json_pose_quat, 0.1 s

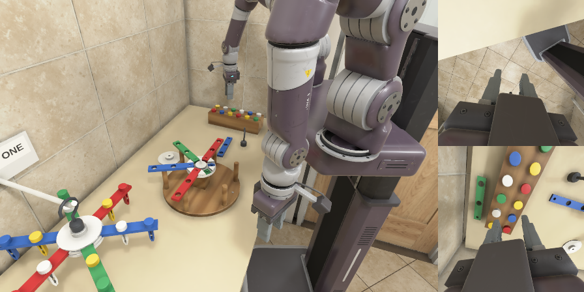R 295 -525 964, 0 2 -100, -16 99 2, 41. L 221 281 986, -1 -1 -100, -71 -70 1, 38. Base. Camera 337 657 1465, 0 -83 -56, -100 -1 1
{"right": {"position": [0.295, -0.525, 0.964], "rotation": [0.000, 0.080, -0.997, -0.008], "gripper": 0.041}, "left": {"position": [0.221, 0.281, 0.986], "rotation": [0.004, 0.923, -0.386, -0.002], "gripper": 0.038}, "base": [0.000, 0.000, 0.000]}

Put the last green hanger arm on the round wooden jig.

{"right": {"position": [0.283, -0.584, 0.943], "rotation": [0.002, -0.030, -1.000, -0.003]}}
